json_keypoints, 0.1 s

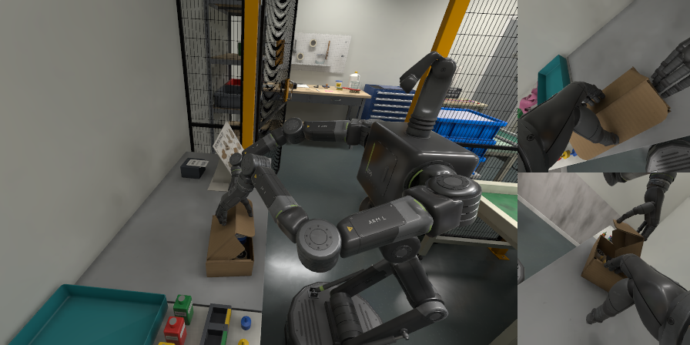R 534 -155 868, -3 37 -93, -7 93 37, 96, tips 15 -12 123, 21 106 124, 4 106 125, -13 107 122, -28 104 102. L 532 28 974, -23 -2 -97, -97 -8 23, 81, tips 15 2 125, 21 -95 126, 4 -94 126, -12 -92 122, -27 -90 109. Base. Camera 467 670 1523, 0 -87 -49, -100 -2 5
{"right": {"points": [537.8, -199.8, 979.9, 538.2, -209.1, 846.9, 529.7, -101.7, 890.0], "thumb": [14.9, -12.0, 122.8], "index": [20.9, 105.6, 124.3], "middle": [4.1, 106.1, 125.4], "ring": [-12.6, 106.8, 121.7], "little": [-27.8, 104.3, 102.2]}, "left": {"points": [559.6, 30.8, 1090.6, 483.2, 24.4, 985.4, 581.1, 32.3, 962.2], "thumb": [14.8, 1.7, 124.9], "index": [21.1, -95.1, 125.6], "middle": [3.8, -93.5, 125.8], "ring": [-12.0, -91.6, 121.5], "little": [-27.0, -90.2, 108.8]}, "base": [0.0, 0.0, 0.000]}

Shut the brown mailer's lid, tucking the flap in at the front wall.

{"right": {"points": [540.5, -198.3, 980.9, 540.8, -207.5, 848.0, 531.0, -100.2, 891.2], "thumb": [14.9, -12.1, 122.8], "index": [20.9, 105.5, 124.3], "middle": [4.3, 106.2, 125.4], "ring": [-12.7, 107.0, 121.7], "little": [-27.6, 103.7, 102.8]}, "left": {"points": [559.6, 30.8, 1090.0, 483.6, 24.4, 984.7, 580.7, 32.3, 961.8], "thumb": [14.9, 0.9, 125.0], "middle": [3.9, -92.5, 125.2], "ring": [-12.1, -91.4, 121.6], "little": [-27.1, -91.6, 108.1]}, "base": [0.1, 0.1, 0.000]}
